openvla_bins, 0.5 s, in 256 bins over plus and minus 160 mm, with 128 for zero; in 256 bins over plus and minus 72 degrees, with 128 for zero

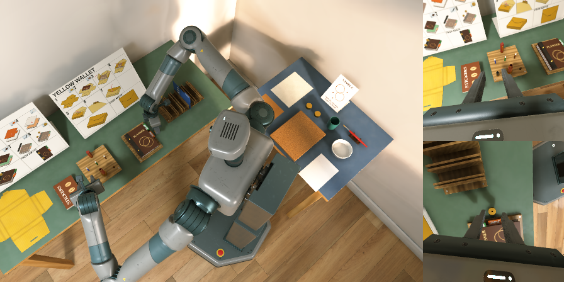R -287 -70 1725, -3 39 92, 36 86 -35, 44. L -553 179 1473, -36 -21 91, 85 -48 23, 44. Base. Camera 1628, 3 -39 -92

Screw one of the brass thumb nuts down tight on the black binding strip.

127 132 138 128 128 128 87 128 128 128 128 128 128 88 128 128 128
